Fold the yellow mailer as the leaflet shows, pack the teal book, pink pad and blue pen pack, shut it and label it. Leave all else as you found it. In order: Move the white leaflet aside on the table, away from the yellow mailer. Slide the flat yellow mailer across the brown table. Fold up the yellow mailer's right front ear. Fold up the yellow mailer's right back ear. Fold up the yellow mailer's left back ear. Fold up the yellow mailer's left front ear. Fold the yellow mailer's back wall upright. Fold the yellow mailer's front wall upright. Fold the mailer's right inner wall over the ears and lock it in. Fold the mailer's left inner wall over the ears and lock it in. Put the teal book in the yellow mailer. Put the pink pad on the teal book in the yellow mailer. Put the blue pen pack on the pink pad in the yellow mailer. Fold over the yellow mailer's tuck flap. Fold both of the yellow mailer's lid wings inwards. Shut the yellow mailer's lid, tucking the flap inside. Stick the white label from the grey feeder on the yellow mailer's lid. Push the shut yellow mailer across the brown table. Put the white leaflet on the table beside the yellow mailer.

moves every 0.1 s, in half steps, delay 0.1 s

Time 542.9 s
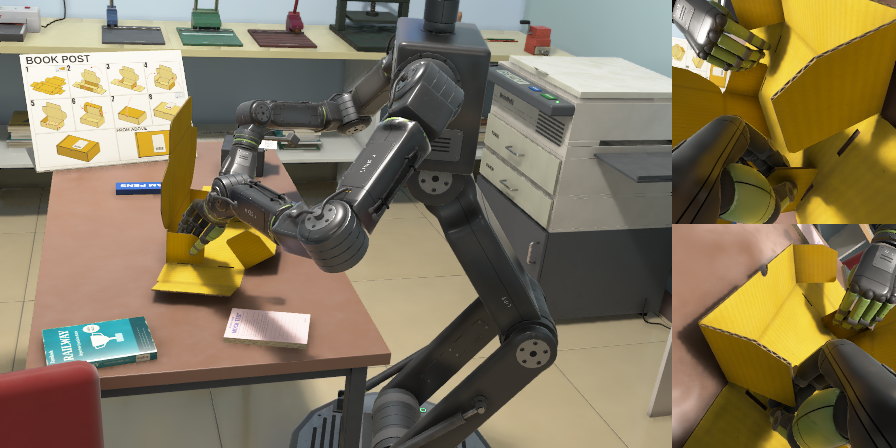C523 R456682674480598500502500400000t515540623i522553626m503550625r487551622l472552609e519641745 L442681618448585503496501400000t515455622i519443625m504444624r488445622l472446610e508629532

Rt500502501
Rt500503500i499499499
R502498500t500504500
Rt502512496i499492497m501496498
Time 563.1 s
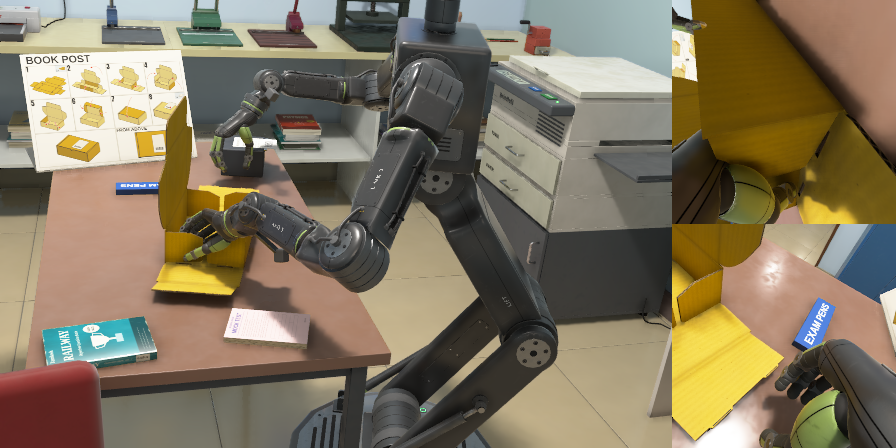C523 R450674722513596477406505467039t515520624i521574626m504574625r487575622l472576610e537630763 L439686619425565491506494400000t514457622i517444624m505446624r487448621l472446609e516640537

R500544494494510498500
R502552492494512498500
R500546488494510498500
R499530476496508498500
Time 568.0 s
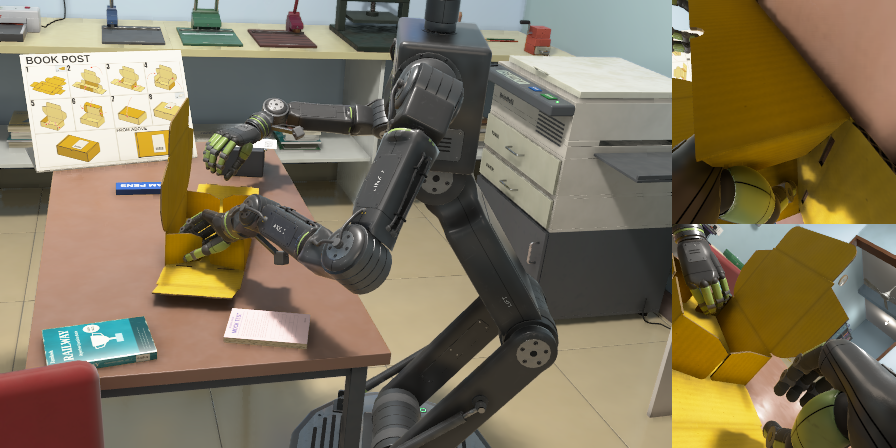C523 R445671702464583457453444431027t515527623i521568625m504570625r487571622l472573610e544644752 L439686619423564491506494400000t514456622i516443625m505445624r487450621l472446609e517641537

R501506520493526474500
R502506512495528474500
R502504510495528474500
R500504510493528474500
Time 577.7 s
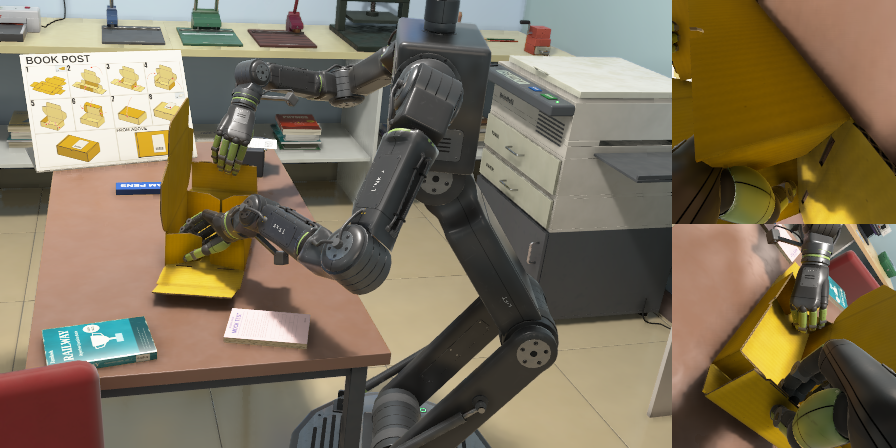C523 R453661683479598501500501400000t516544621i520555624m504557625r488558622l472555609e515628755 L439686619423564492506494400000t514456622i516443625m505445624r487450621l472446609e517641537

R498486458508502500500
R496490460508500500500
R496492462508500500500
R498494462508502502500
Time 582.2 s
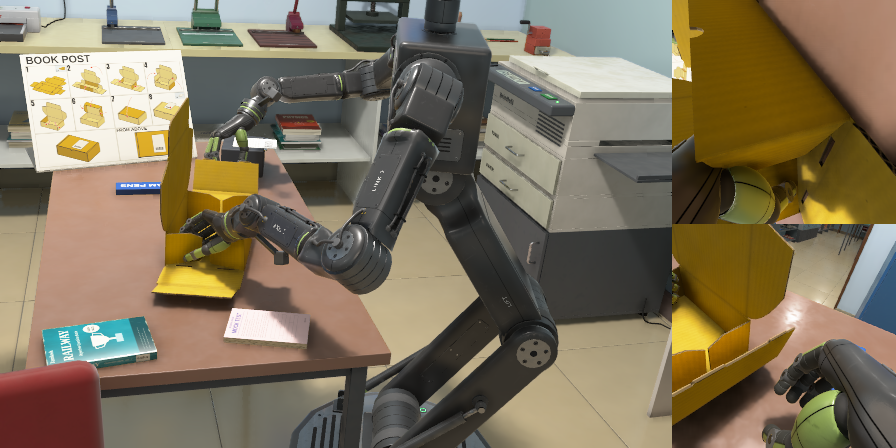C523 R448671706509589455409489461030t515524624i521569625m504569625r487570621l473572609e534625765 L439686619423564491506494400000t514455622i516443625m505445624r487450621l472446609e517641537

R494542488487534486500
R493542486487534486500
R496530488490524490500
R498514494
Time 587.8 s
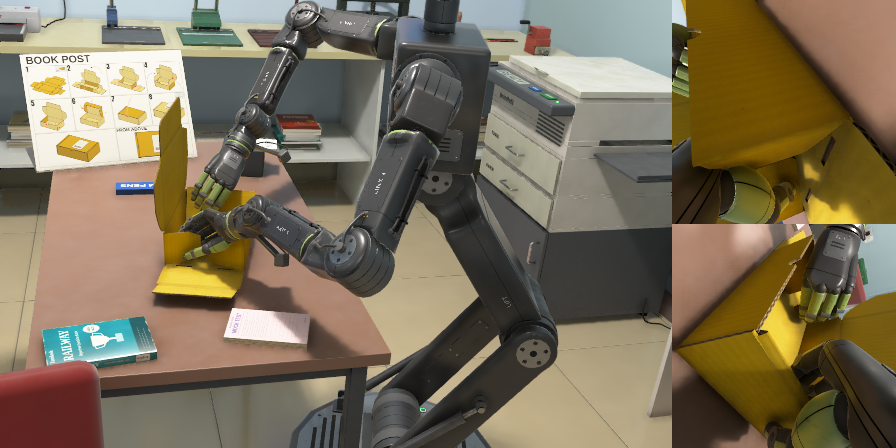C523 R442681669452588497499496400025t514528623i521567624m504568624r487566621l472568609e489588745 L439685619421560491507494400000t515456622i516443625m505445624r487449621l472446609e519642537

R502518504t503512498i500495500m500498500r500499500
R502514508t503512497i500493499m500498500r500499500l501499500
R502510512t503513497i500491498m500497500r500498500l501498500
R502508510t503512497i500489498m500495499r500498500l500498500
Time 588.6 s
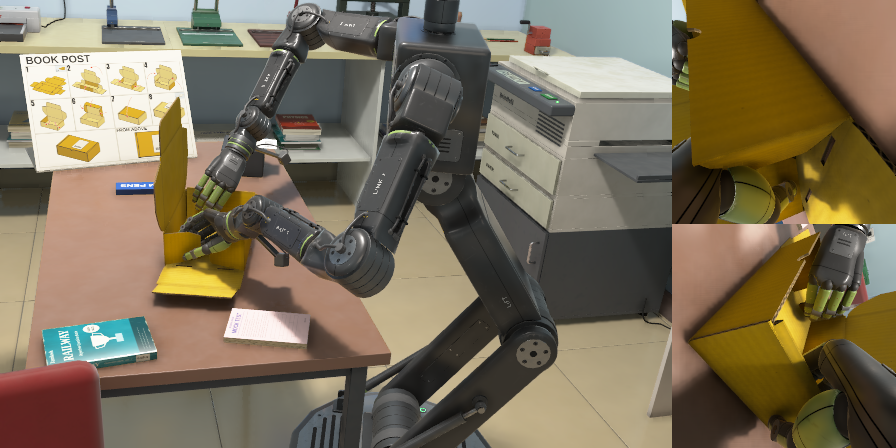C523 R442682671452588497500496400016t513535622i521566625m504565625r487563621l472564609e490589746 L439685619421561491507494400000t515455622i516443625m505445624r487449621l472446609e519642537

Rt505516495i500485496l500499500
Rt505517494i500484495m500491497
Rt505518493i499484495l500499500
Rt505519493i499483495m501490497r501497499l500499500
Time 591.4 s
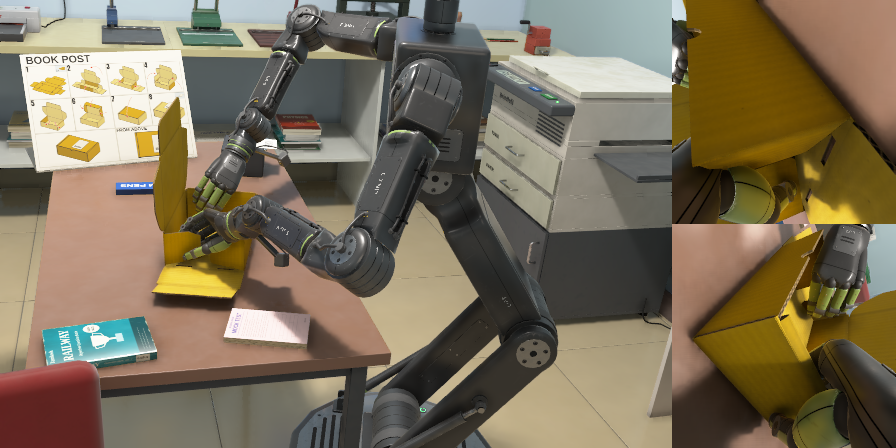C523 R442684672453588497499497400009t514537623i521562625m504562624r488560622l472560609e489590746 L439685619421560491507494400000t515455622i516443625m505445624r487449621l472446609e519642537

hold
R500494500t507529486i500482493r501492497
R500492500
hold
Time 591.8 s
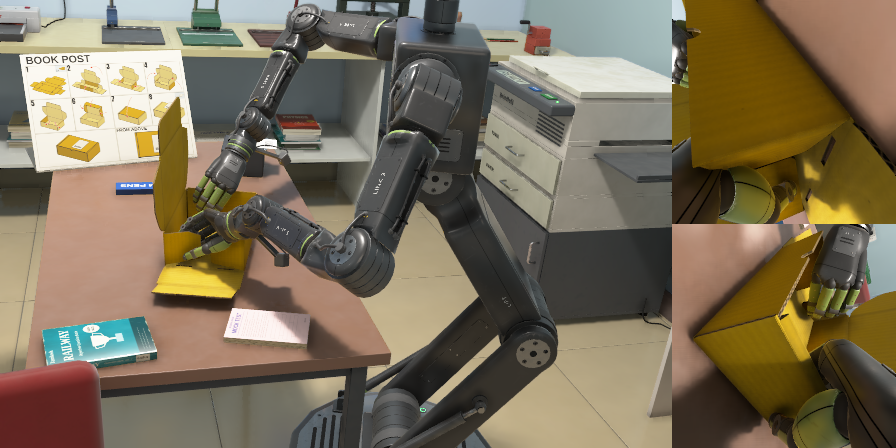C523 R442683672453588497500497400009t514537623i520561625m504561625r488560622l472560609e489590746 L439685619421560491507494400000t515455622i516443625m505445624r487449621l472446609e519642537

hold
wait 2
R502500500490502510500t506528486i500483493
R504500500479504521500t506527487m500491496
R508500502475504527500t507527488i499485494
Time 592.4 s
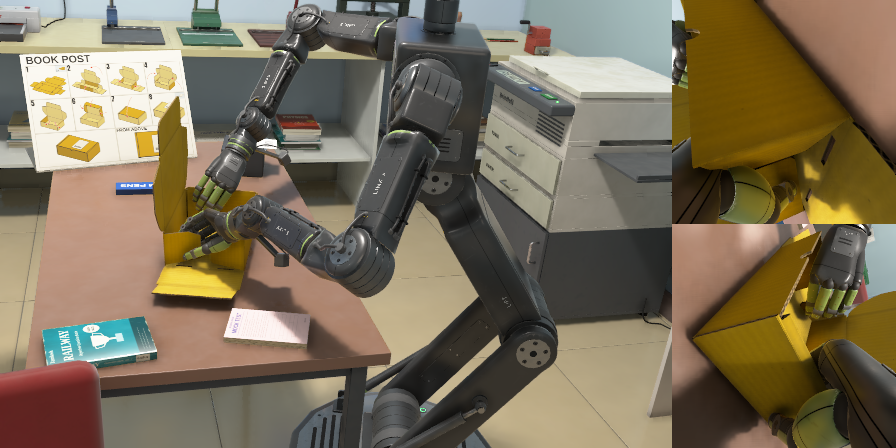C523 R442683671449586494499492400009t514537623i521561625m504561625r488560622l472561609e495598752 L439685619421560491506494400000t515455622i516443625m505445624r487449621l472446609e519642537

R506498504475504529500t507527488m501492496l501498499
R504498504479504527500t507526488r500490496l501496499
R502502504481504523500i499487495l501496499
R502508506487504517500i500488496m500493497
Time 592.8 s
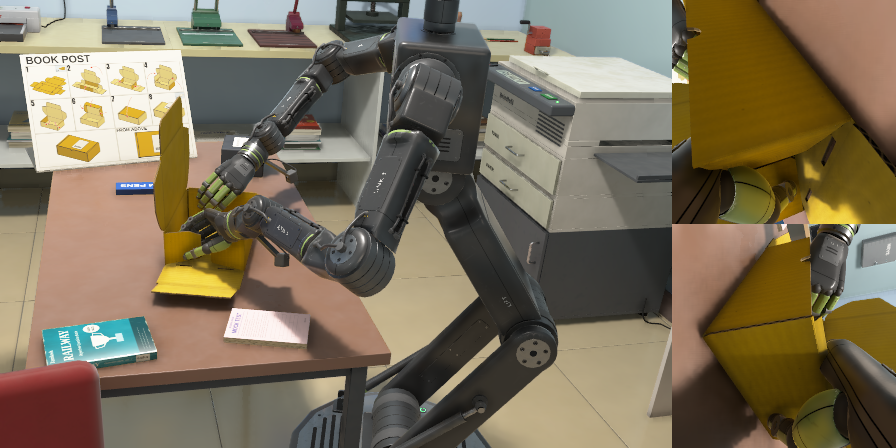C523 R443683671436575484499478402010t515536623i521559624m505561625r488561623l472563610e508614758 L439685619420560491506494400000t515455622i516443625m505445624r487449621l472446609e519642537

R500516506i500490496l500496499 L502522496498498512500
R500522506t504529487i499489496m500494498r501493497l500496499
R500524506
R502524506
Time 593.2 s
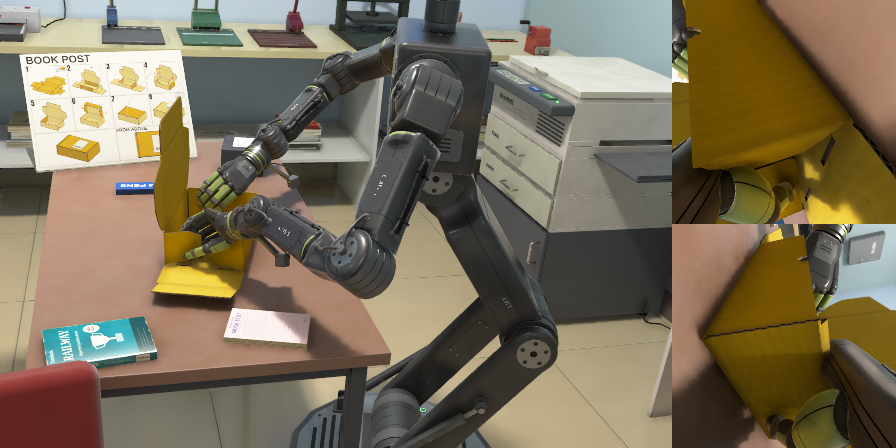C523 R442683671434573483497474403010t515535623i521558624m505560624r487562623l473564610e513619758 L439685619421560491507494400000t515455622i517443625m505445624r487449621l472446609e519643538

Ri500489495l500496499
R502526506
Rr501493497
Rt503526489i499490496m500495497l499496499
R502528506500496510500t503523491i499492497m499496498r500494498
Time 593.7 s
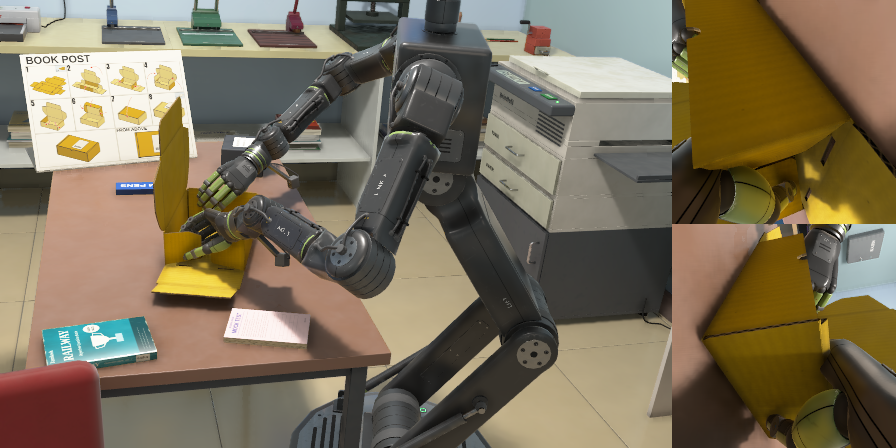C523 R442683671433573483496474403009t515535623i521558624m505560625r487562623l473565610e513620758 L439685619421560491507494400000t515455622i517443625m505445624r487449621l472446609e519643538

R502532504504496510500t502521492i499493497l499497499
R502536504506494510500t502519493i499494498m500497498
R502538504506494510500t502517494m500497499
R504540504t502516495i500495499
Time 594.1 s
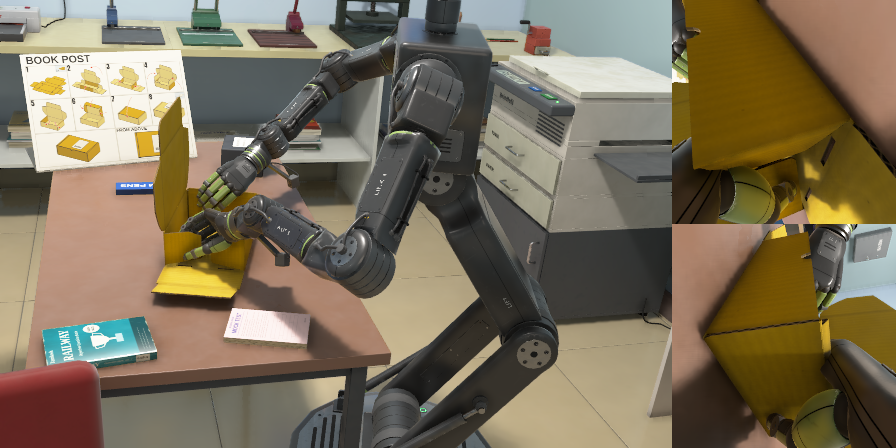C523 R442683672433573486496478403009t515536623i521558624m504561624r487562623l473564609e511617758 L439685619421560490507493400000t515455622i517443625m505445624r487449621l472446609e519643538

Rt501515495i500496499l500498500
Rt502514495m500499499
Ri500498499
R502538502500494512500t502513496
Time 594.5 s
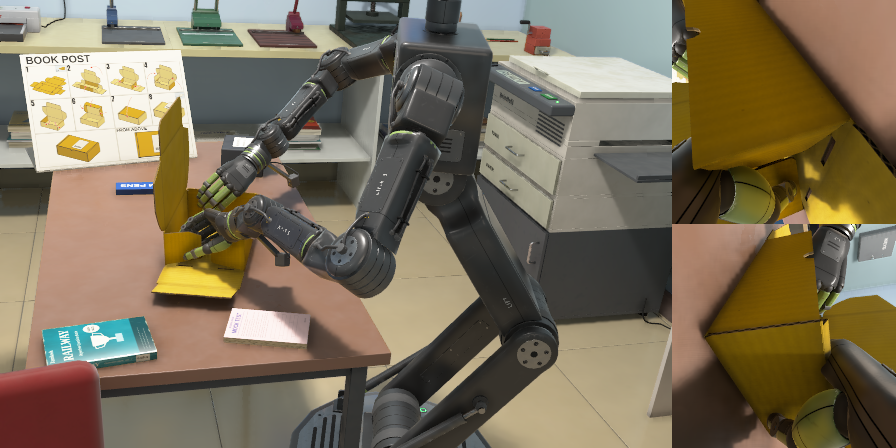C523 R442683672434574487496479402007t515536623i521556624m504559624r487561622l473564609e510617758 L439685619421560490507493400000t515455622i517443625m505445624r487449621l472446609e519643538

hold
Rt501506498i500499500r500498499l500499500
Rt500499500i500501500m500501500r500501500l500501500
R504540502
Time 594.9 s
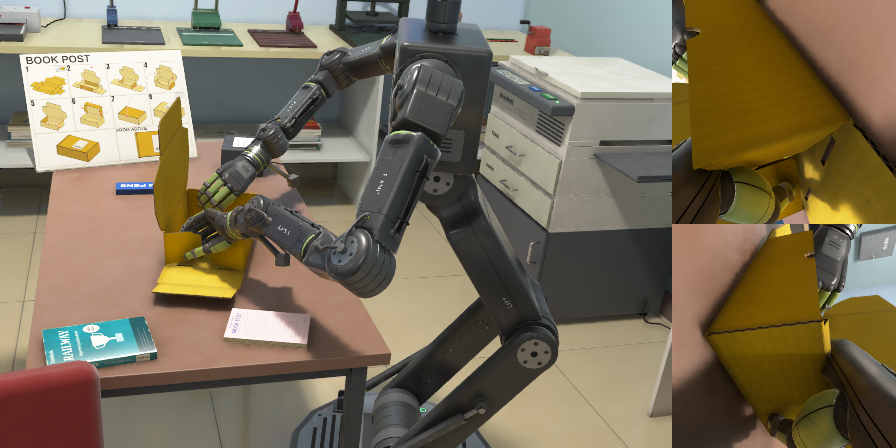C523 R442683672433574488496480402007t515536623i521556623m504559623r487560622l474564609e510617758 L439685619421560490507493400000t515455622i517443625m505445624r487449621l472446609e519643538

R504538504
hold
hold
hold
Rt501499501i500505502m500502502r500498499l499499500
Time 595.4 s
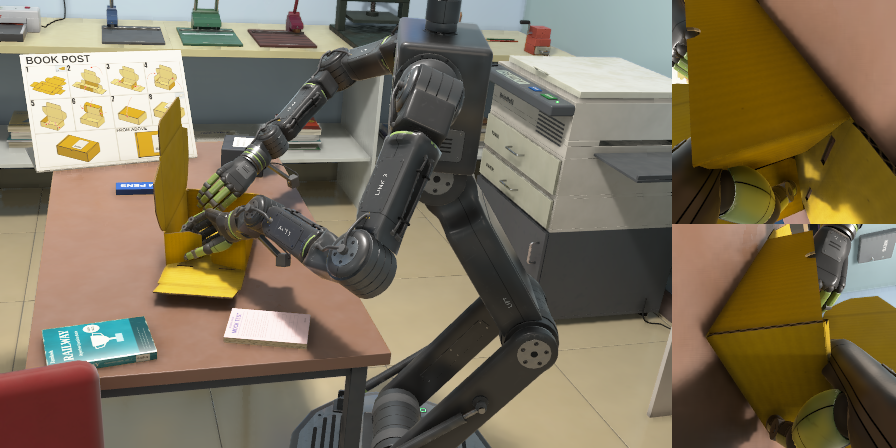C523 R442684672434574487497479402010t514534623i521557623m504560623r487562622l473565609e510617758 L440685619421560490507494400000t515455622i517443625m505445624r487449621l472446609e519643538

R504534502506496510500t501503499i500503501m500502501r500497499l499495500
R504532502514496511500t502517494i500495498m500498499 L498518494
R504530500516496511500t504530487i499485495m500492497r501494498l500497499 L503510484500502508500
R504528500516496511500t504532484i499485494m500492497l501496499 L509500476502502504500t503478489i503516493m500505497r501503499
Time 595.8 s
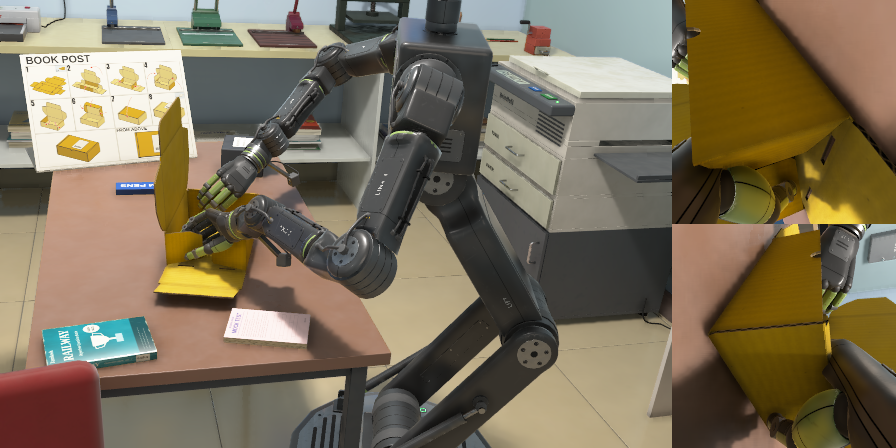C523 R443684672434574491497486401007t515537622i521557623m504560624r487561622l472563610e507614757 L440685619421560491507494400000t515455622i517443625m505445624r487449621l472446609e520643538

L507494486504502502500t501492497i501505498m500502499r500501500
R504524500t505529485i499485494m501492497l500497499 L506490500504504500500t500501500i499499500m500499500r500500499l500499500
Rr501494498 L506486506504504498500t500501499i498497500m500498500r500499499l500498500
L508486504506504496500t500499499i499499500m500499500r500500499l500499500
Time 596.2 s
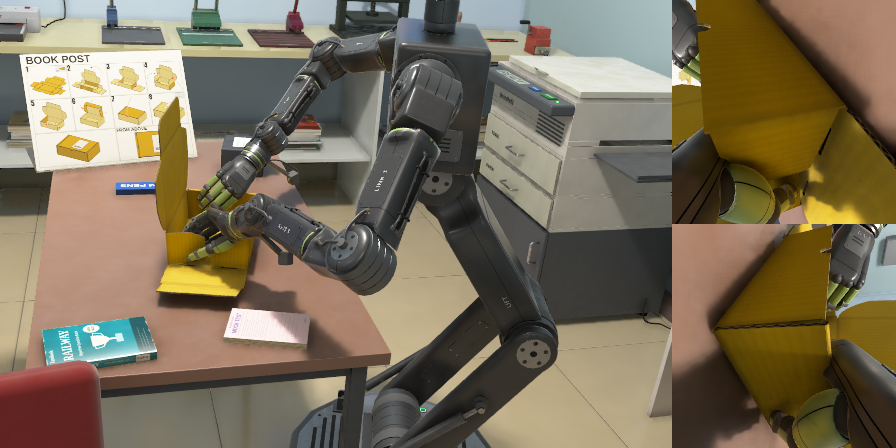C523 R443684672434575494499490400004t515539622i520557624m504559624r487560622l472562609e504610757 L442684617423563493505495400000t514459623i517443625m504444625r487447622l472445609e519639534

Rl501498500 L510488496510506494500t500500499i499497500m500498500r500498500l500497500
L508486490510506494500t500508500i500493500m500494500r500490500l500490500
L508488488510504494500t500512501i501494500m500493500r500488500
L508488488510504492500t500512502i502496500m500494500r501490500l500491501
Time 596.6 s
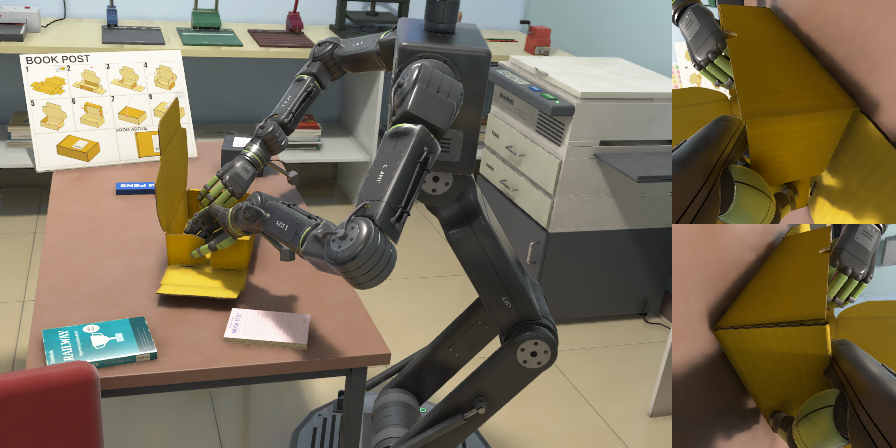C523 R443684672434575494499490400004t514539622i519557624m504559624r487560622l472562609e504610756 L444681616426567500501501400009t514463622i517438625m504439625r487440621l472438609e518634530

L514486489510504490500t500509502i502495501m500495501r501494500l500493501
L520484491508504490500t500507502i503494501m500494501r500494500l500493500
L530486497504502488500t501505501r500496500
L536486505499502486500t501504500i502496500m500496500r500497500l500496500
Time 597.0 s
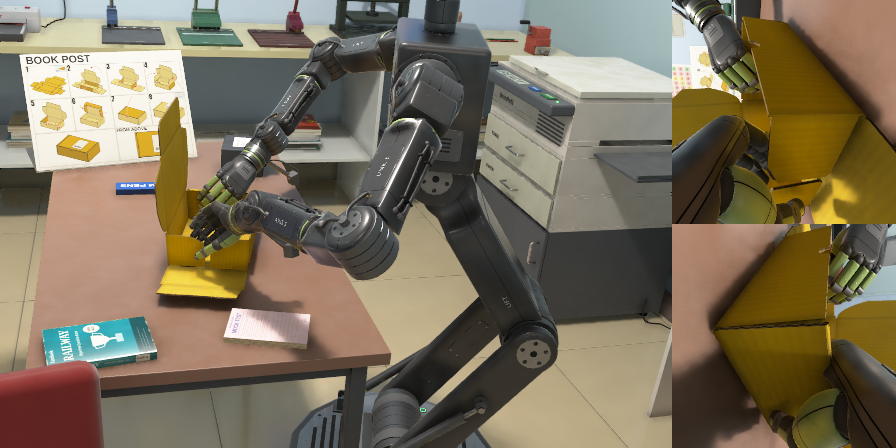C523 R443684672434575494499490400004t515539622i519557624m504559624r487560622l472562609e504610756 L449678614432573506499507400029t515475625i520431626m504431626r487429622l472428609e519627525

L531488519499502486500i501498500
L519492531500500488500t500502500m500498500r500498500
L514494541500500490500i500499500r500499500
L508490538500500490500t500501500m500499500r500499500l500499500
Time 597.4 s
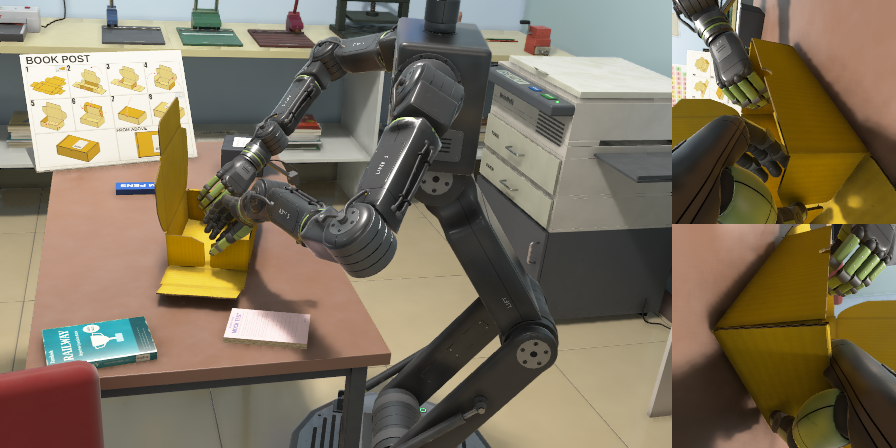C523 R443684672434575494499490400004t514539622i519557624m504559624r487560622l472562609e504610756 L454677618438578506499507400034t515478624i521429626m504428626r488428622l472426609e517627525

L499466516499502486500t500501500i500499500
L492440490499502482500i500499500m500499500r500499500
L487434475501498480500
L489444472505494480500
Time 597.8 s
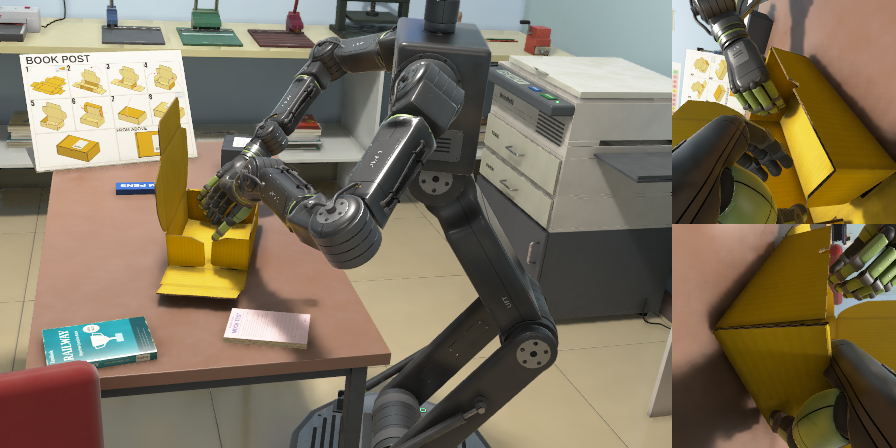C523 R443684672434575494499490400004t514539622i519557624m504559624r487560622l472562609e504610756 L454668620447585506499507400036t515479624i521427626m504427626r488427622l472425609e512624526

L491466472509486482500
L493488470511478482500
L495502468513472483500
L495508468513470483500
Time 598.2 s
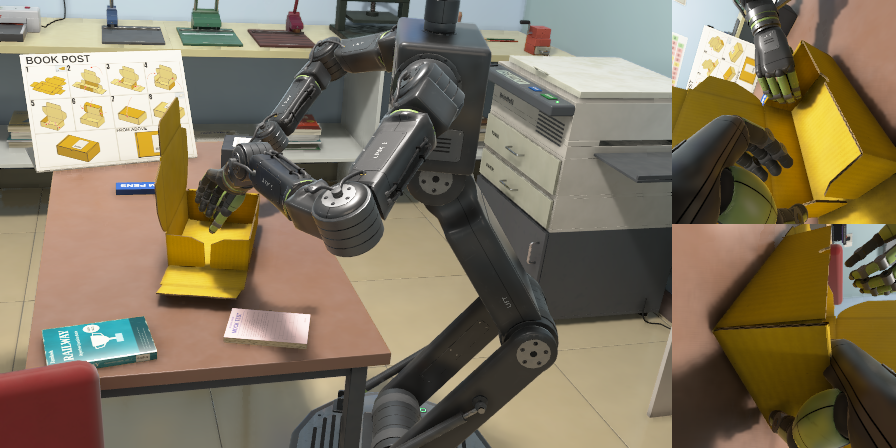C523 R443684672434575494499490400004t514539622i519557624m504559624r487560622l472562609e504610756 L452663613459591507512513402036t515479624i521427626m504427626r488427622l472425609e512617523

L495510468513470483500
L495510468513470483500i500501500m500501500r500501500
L495510468513470483500
L495510470513470483500
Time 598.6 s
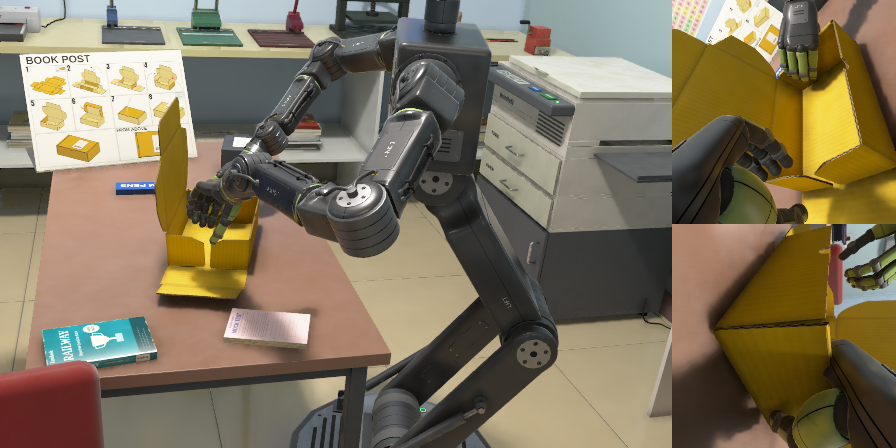C523 R443684672434575494499490400004t514539622i519557624m504559624r487560622l472562609e505610757 L452665606469595508536520409036t515479624i521428626m504427626r488427622l472425609e517615519

L495510470513470483500
L497510468513470483500t500499500l500501500
L495508466513470483500
L495510468513472485500i500501500m500501500r500501500
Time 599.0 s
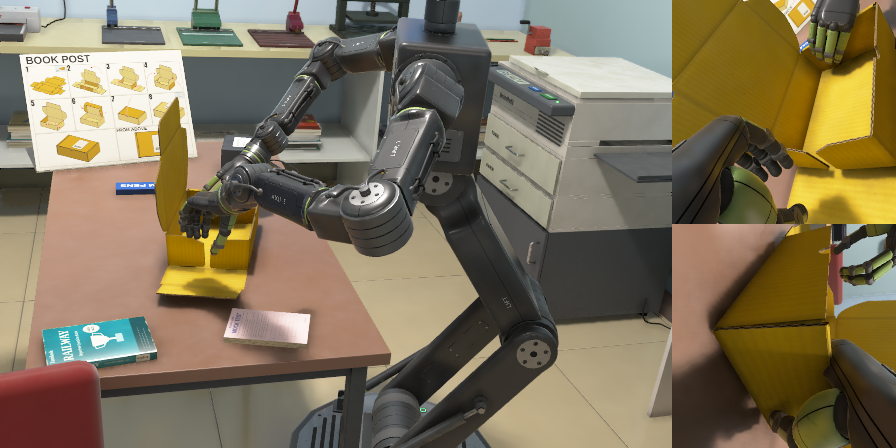C523 R443684672434575494499490400004t514539622i519557624m504559624r487560622l472562609e505610757 L451668599479597512558522422035t515479624i521428626m504428626r488427622l472425609e522614517

L495510468513470485500
L497510470515470483500
L497510468515470483500
L497510468513472483500t500499500l500501500
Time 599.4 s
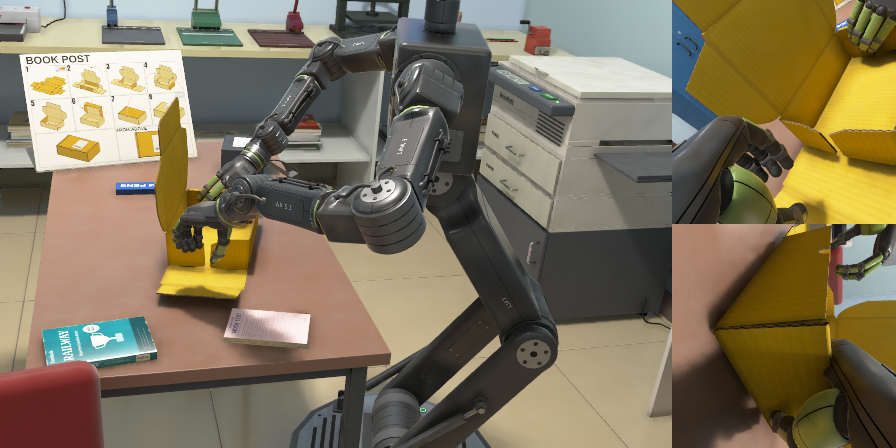C523 R443684672434575494499490400004t514539622i519557624m504559624r487560622l472562609e504610757 L451670592487597519576522439034t515478624i521429626m504429626r488428622l472426609e526611515

L495510468513472483500
L495510468513470483500
L495512468513470483500
L497510468513470483500t500499500i500501500m500501500r500501500
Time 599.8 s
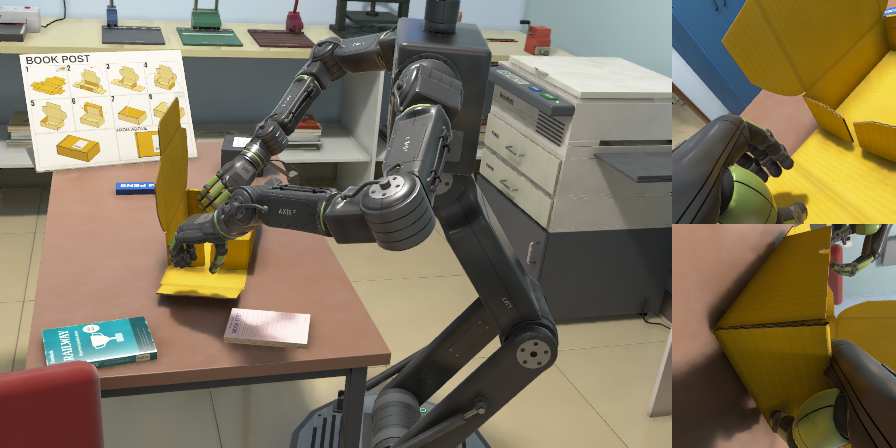C523 R443684672434575494499490400004t514539622i519557624m504559624r487560622l472562609e504610757 L450672585494596527590517460033t515477624i521429626m504429626r488428622l472427609e529609514

L497510468513470483500
L497510468513470483500
L497512468513470483500
L497510468513470483500l500501500
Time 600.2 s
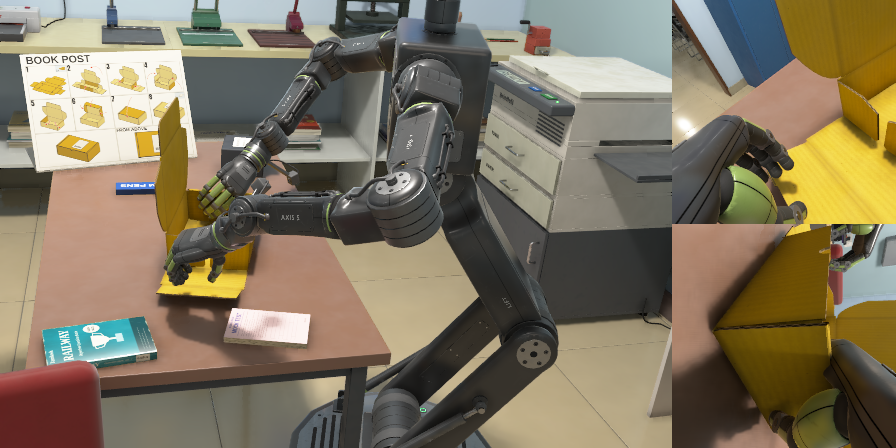C523 R443684672434575494499490400004t514539622i519557624m504559624r487560622l472562609e505610757 L450675578499593536598508482032t515477624i521430625m504430626r488429622l472427609e531607513

L497510468513470483500
L497510470513474485500
L497506482508484490500
L498502494502494496500
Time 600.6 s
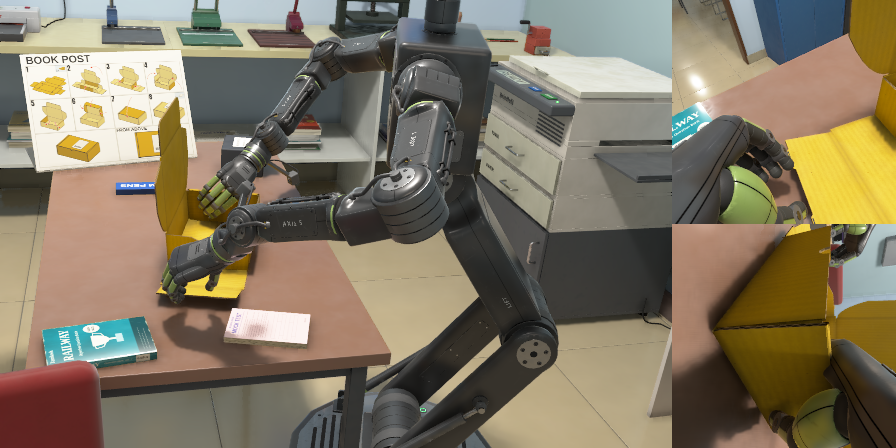C523 R443684672434575494499490400004t514539622i519557624m504559624r487560622l472562609e505610757 L449677571501589545600498503032t515477624i521430625m504430626r488429622l472427609e533605512

hold
hold
L502520502494500498500
L506538504488498496500
L506540508488498496500
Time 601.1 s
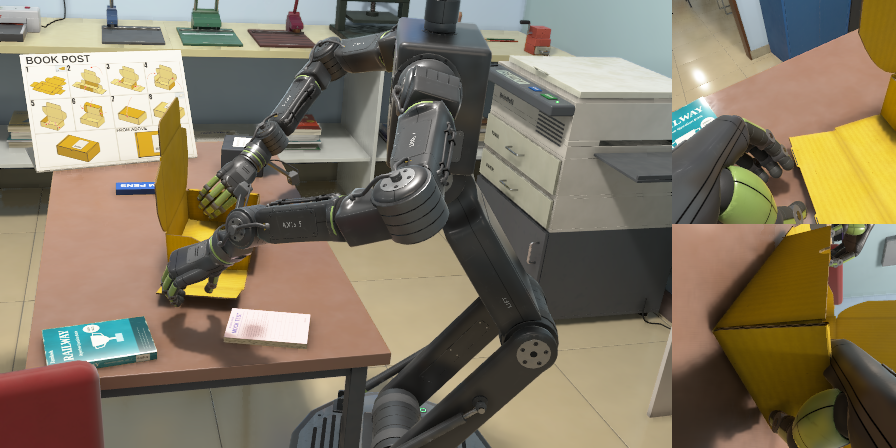C523 R443684672434575494499490400004t514539622i519557624m504559624r487560622l472562609e505610757 L450679571501590544600496504031t515477624i521430625m504430626r488429622l472427609e533606512

L505528514490500498500
L503512522498500500500
L501496526506500502500
L499490528510500502500
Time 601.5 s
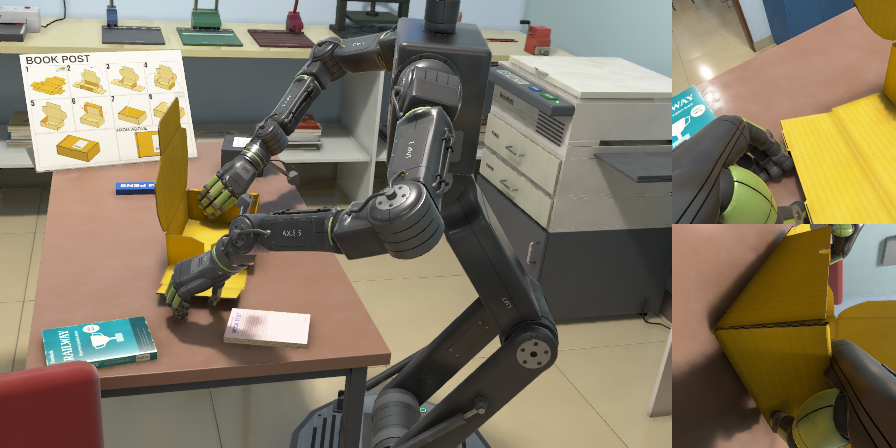C523 R443684672434575494499490400004t514539622i519557624m504559624r487560622l472562609e505610757 L451685573502592539600495505031t515477624i521430625m504430626r488429622l472427609e532612514

L501492536512500502500
L502498546510500502500
L502506552506502500500i502499500
L498506544
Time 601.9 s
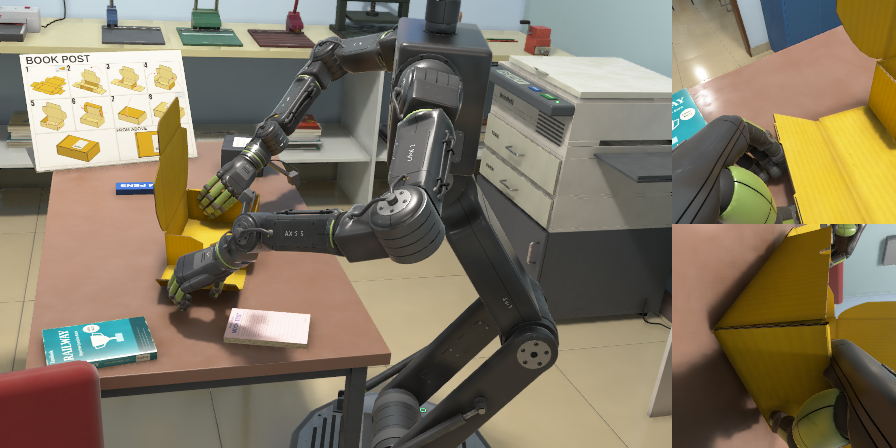C523 R443684672434575494499491400004t515539622i519557624m504558624r487560622l472562609e505610757 L451684581501589546600497506031t515476624i521430625m504430626r488429622l472427609e532617516

L500504540502502500500
L499492528e492510506
L501480516498500500500e494494498
L500474510496502502500
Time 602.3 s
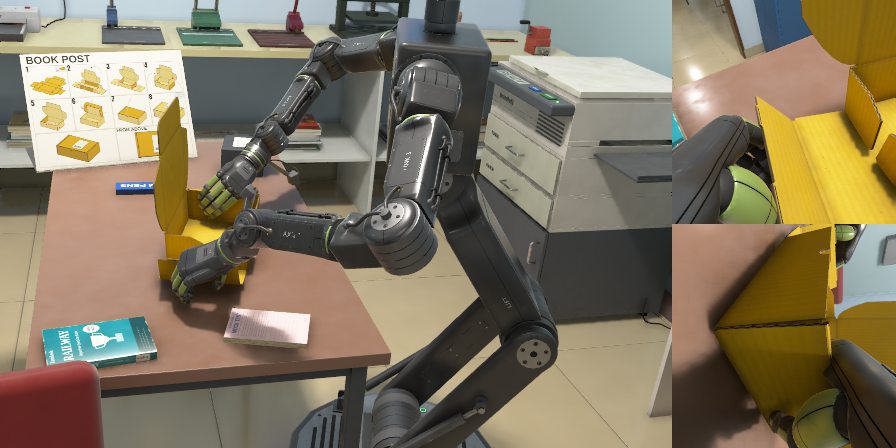C523 R443684672434575494499491400004t514539622i519557624m504558624r487560622l472562609e505610757 L451684587501588547600497505031t515476624i522430625m504430626r488429622l472427609e531620517

L500474512498504504500t500501500l500499500
L500474512498508510500
L501476514497512516500i499499500m500499500r500499500
L503476516497516520500t500501500l500499500
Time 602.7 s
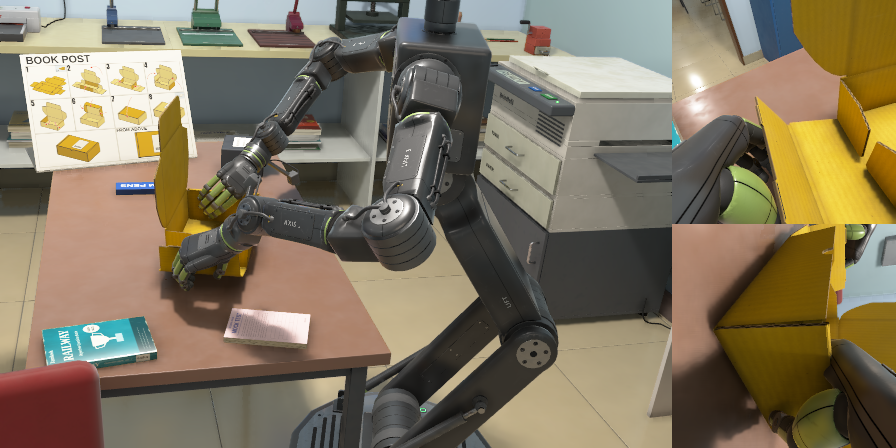C523 R443684672434575493499490400004t515539622i519557624m504558624r488560622l472561609e505611757 L451679589499589546600500502032t515477624i522429625m504430626r488429622l472427609e531618517

L503476516499518522500
L502486510499512514500
hold
Li501501500
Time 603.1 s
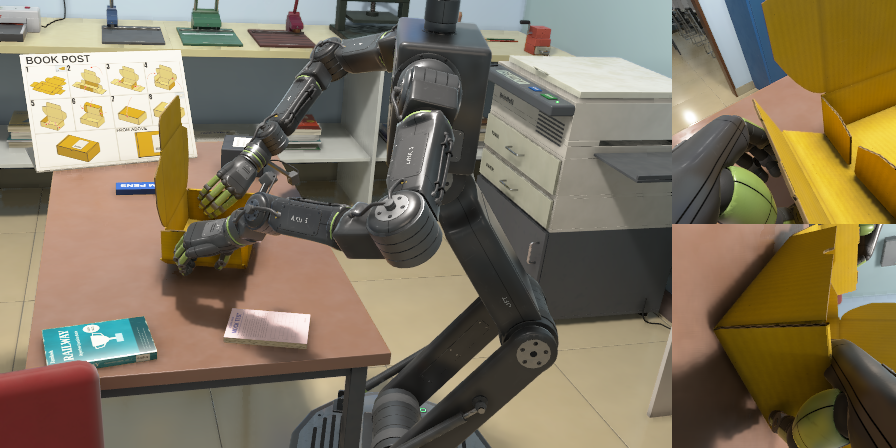C523 R443684672434575493499490400004t515539622i519557624m504558624r488560622l472561609e505611757 L451674591491589545599514491034t515478624i520428625m504429626r488428622l472426609e532616516

hold
L498498504500502502500t500501500i501500500m500499500r500499500l500499500
L496496510501508514500
L495494516499514524500t500502500i501499500m500498500r500498500l500498500
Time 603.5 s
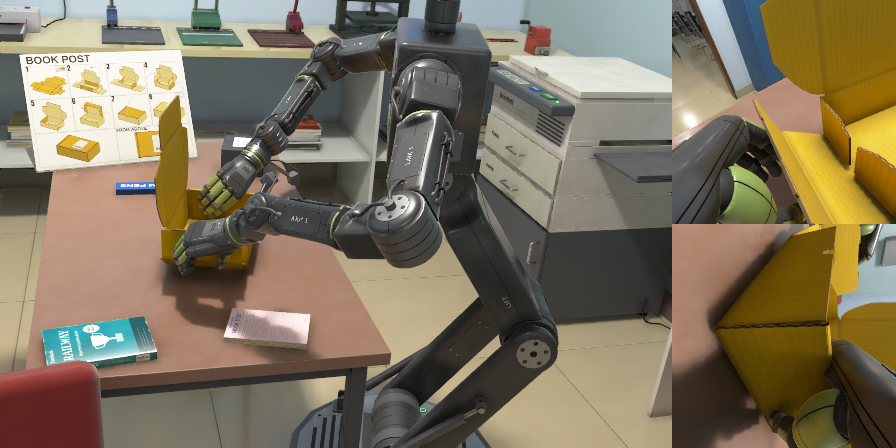C523 R443684672434575493499490400004t515539622i519557624m504558624r488560622l472561609e505611757 L451674592490589545598516490035t515478624i521428625m504428626r488428622l472426609e532617516

L493492518499518530500i501498500
R504524500502500510500 L491492520499518532500t500502500i501496500m500498500r500498500l500498500
L493494520499518530500
L493494520499518530500t500502500i500494501m500498500r500498500l500498500
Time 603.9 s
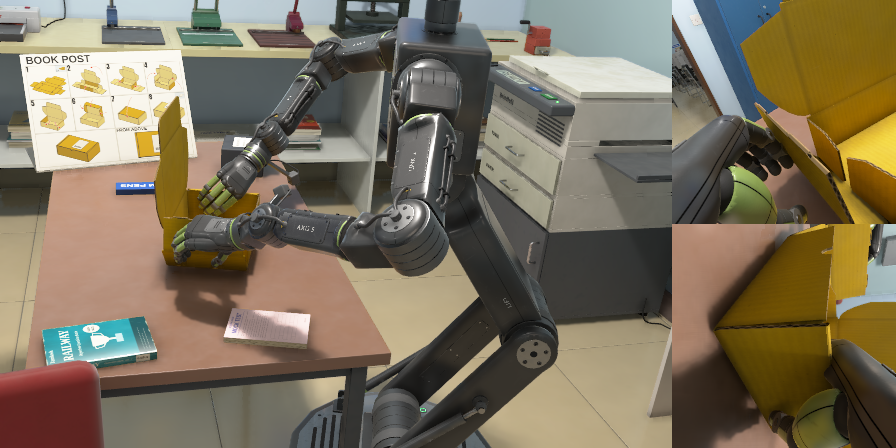C523 R443684672434575494499491400004t515539622i519557624m504558624r488560622l472561609e505611757 L449672595477585547590537478038t515480624i521428625m504426626r488426622l472423609e535620517

L493494520501518532500
L495494522501518530500t500502500i500494501m500498500r500498500
L495496524501518530500i500495500l500499500
L495496528503518530500i500495500l500499500
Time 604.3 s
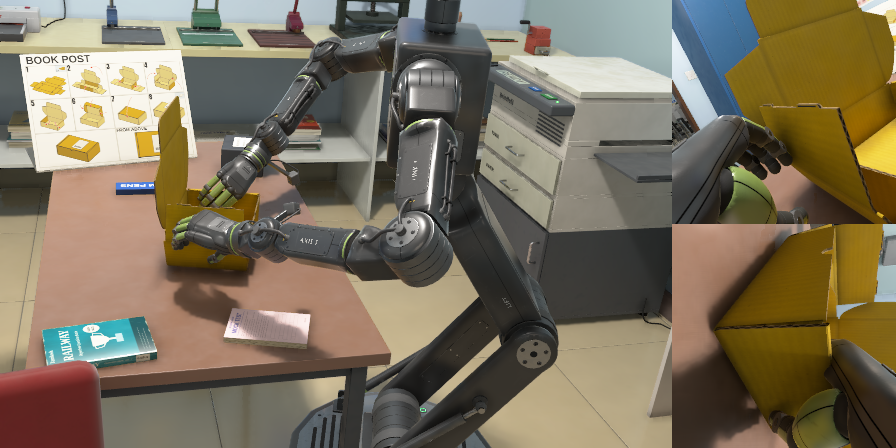C523 R443684672434575494499491400004t515539622i519557624m504558624r488560622l472561609e505611757 L448671600463577552574558466043t514482624i521423626m504424626r488423622l472422609e538628520

L497498530505518530500
L499498530505518530500t501501500m500499500r500499500l500499500
L499498530503518530500i501498500
L499498530503518528500t500501500l500499500
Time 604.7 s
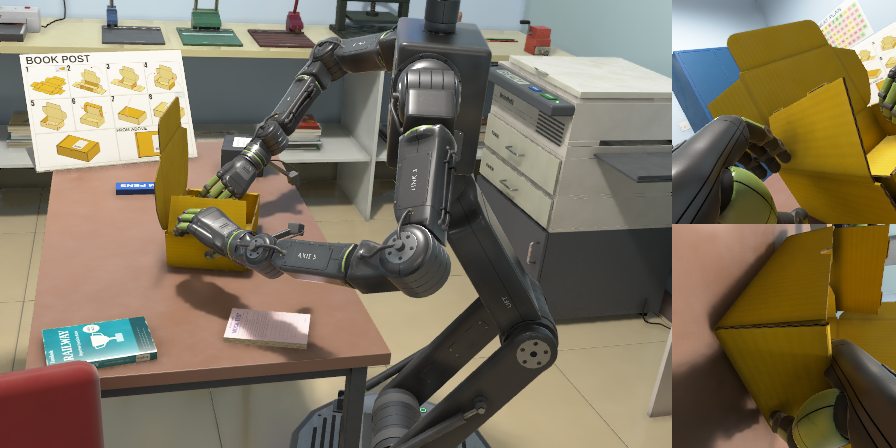C523 R443684672434575494499491400004t515539622i519557624m504558624r488560622l472561609e505611757 L447670606455567559557572461046t515483624i521420626m504423626r488423622l472421609e539633524

L497500528499520524500t500501500
L495502526493522520500i501500500
L493502524487526517500i500501500
L491502522482526513500
